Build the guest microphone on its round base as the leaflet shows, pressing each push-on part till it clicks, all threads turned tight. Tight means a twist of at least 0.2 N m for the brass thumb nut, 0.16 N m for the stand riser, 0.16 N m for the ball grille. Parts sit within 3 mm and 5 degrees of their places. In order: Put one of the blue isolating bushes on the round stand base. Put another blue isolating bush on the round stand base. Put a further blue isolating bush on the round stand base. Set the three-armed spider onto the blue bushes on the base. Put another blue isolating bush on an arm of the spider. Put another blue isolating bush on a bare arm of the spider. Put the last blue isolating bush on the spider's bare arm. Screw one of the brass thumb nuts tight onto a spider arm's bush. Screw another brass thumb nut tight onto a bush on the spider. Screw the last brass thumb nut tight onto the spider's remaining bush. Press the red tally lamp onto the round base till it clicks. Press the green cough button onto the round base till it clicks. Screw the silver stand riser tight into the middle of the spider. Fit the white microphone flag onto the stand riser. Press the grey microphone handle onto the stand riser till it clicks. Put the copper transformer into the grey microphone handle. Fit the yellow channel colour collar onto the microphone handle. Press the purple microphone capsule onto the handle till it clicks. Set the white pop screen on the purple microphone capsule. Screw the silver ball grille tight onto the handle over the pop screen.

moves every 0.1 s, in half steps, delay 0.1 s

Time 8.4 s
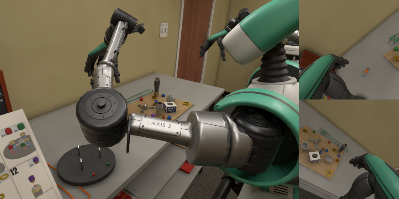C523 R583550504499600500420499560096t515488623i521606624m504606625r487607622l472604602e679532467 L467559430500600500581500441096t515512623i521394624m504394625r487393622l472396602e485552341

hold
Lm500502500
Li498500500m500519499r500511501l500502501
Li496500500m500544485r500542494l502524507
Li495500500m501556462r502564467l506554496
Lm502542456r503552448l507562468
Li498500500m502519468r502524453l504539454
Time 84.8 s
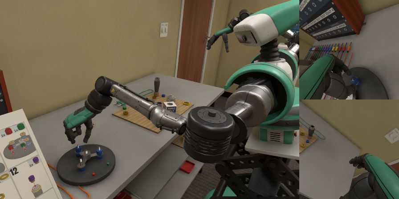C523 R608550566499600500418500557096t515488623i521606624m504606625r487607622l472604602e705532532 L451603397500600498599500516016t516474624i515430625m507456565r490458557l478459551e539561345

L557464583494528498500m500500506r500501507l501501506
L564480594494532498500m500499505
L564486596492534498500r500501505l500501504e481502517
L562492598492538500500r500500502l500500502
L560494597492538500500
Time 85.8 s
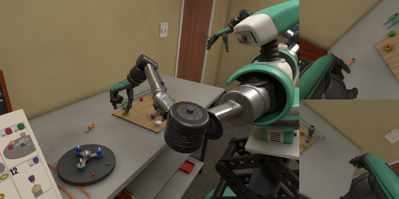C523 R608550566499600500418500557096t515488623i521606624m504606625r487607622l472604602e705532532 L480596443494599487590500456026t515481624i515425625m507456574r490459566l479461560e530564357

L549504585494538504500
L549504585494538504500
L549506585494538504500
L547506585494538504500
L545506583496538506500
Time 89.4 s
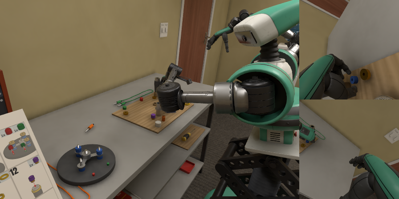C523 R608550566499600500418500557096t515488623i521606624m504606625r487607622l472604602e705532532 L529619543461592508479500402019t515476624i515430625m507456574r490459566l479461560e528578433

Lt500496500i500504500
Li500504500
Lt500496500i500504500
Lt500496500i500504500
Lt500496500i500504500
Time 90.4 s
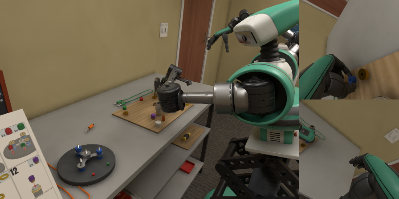C523 R608550566499600500418500557096t515488623i521606624m504606625r487607622l472604602e705532532 L529620543461592508479500402007t515469624i516438626m507456574r490459566l479461560e528578433

L500466492m500500497r500500497
L500450466t501489497m500500497r500500497l501499498
L500442436500498500500i501511496m500500497l500500498
L497444412500494500500m500500497r500500497l500500498e464478428
L494452402500490500500m500500497r500499497l500500498e467478420
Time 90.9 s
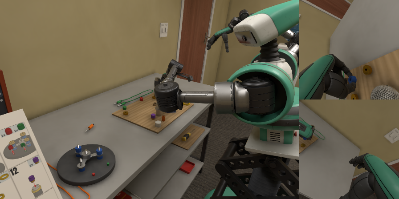C523 R608550566499600500418500557096t515488623i521606624m504606625r487607622l472604602e705532532 L529611537461592508479500402005t515468624i516439625m507456569r490459561l479460555e524575428

L492458398498484500500
L490462398498480500500m500500497r500499497l500499498
L486468397498476498500
L482470395498472498500m500500497r500499498l500499498
L480472395498470498500
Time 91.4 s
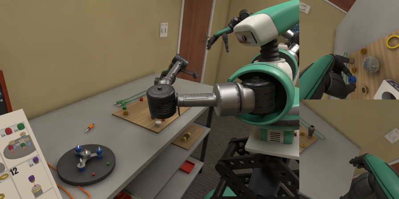C523 R608550566499600500418500557096t515488623i521606624m504606625r487607622l472604602e705532532 L527600511459591503494501400005t515468624i515439625m507456565r490458557l478460552e518571407

L478474395498470500500e499480418
L474478395498470500500
L472478396498468500500
L470482396498466498500
L466482398498464498500
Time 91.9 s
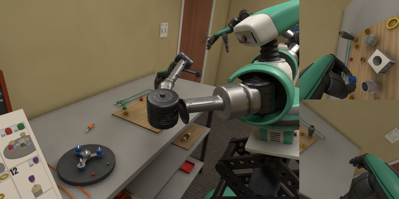C523 R608550566499600500418500557096t515488623i521606624m504606625r487607622l472604602e705532532 L520594483460591492520501402005t515468624i515439625m507456563r490458556l478459551e518567385

L462484398498464500500
L460486398498464500500
L460490398498464500500
L458492400498464500500
L454492401498462500500
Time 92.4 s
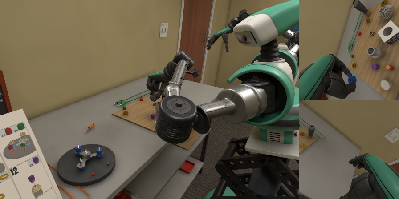C523 R608550566499600500418500557096t515488623i521606624m504606625r487607622l472604602e705532532 L511590457465592480550500413005t515468624i515439625m507456563r490458556l478459551e525564363

L450494403498464500500
L448496403500464500500
L446498403500464500500
L444498405498464500500
L442500407498466500500
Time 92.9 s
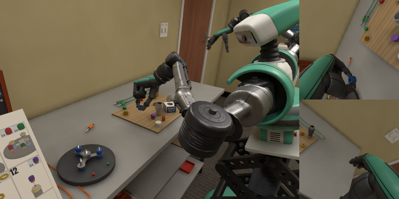C523 R608550566499600500418500557096t515488623i521606624m504606625r487607622l472604602e705532532 L498589431473592470575500434005t515468624i515439625m507456563r490458556l478459551e539559346

L440504409500466500500
L438506410500468500500
L436508412498468500500
L434508412498470500500e515500489
L431512414500472502500e512504493
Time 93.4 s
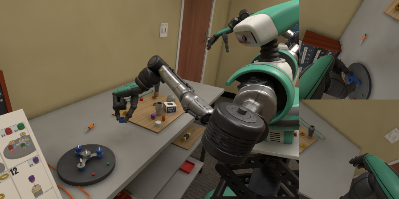C523 R608550566499600500418499557096t515488623i521606624m504606625r487607622l472604602e705532532 L483590407484592463591500459005t515468624i515439625m507456563r490458556l478459551e548555338

L429514416500472502500
L427518420500474502500
L429524424498476500500
L434530434498480500500
L443534447500484502500
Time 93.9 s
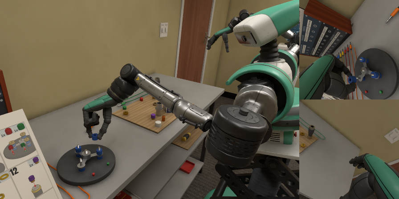C523 R608550566499600500418499557096t515488623i521606624m504606625r487607622l472604602e705532532 L464594385494592460598499483005t515468624i515439625m507456563r490458556l478459551e549556337

L464536470500492502500
L487532491
L500520502
hold
hold
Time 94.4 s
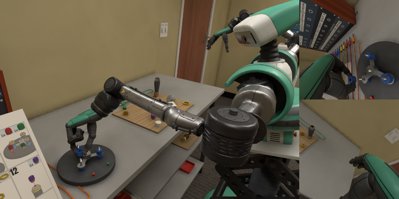C523 R608550566499600500418499557096t515488623i521606624m504606625r487607622l472604602e705532532 L457602378496591460599500490005t515468624i515439625m507456563r490458556l478459551e547557339

hold
hold
L498504500
L498508500
L498510500
L500512500
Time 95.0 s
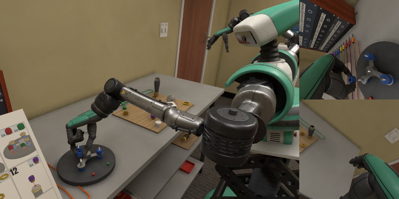C523 R608550566499600500418500557096t515488623i521606624m504606625r487607622l472604602e705532532 L456603378496591460599500490005t515468624i515439625m507456563r490458556l478459551e547557339

L500512500
L502512500
L500512500
L500512500
L500510500
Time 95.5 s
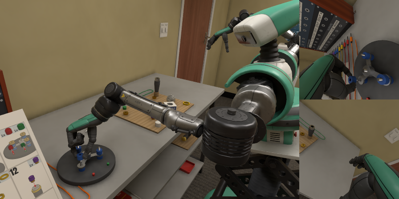C523 R608550566499600500418500557096t515488623i521606624m504606625r487607622l472604602e705532532 L456606378496591460599500490005t515468624i515439625m507456563r490458556l478459551e547557339

L500510500
L500512500
L500512500
L502512500
L502512500
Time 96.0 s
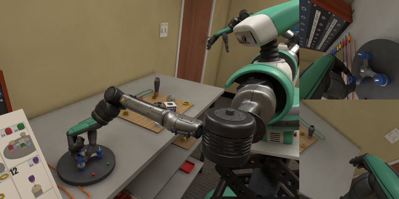C523 R608550566499600500418499557096t515488623i521606624m504606625r487607622l472604602e705532532 L456609378496591460599500490005t515468624i516439625m507456563r490458556l478459551e547557339

L500510500
L500510500
hold
hold
L500500500
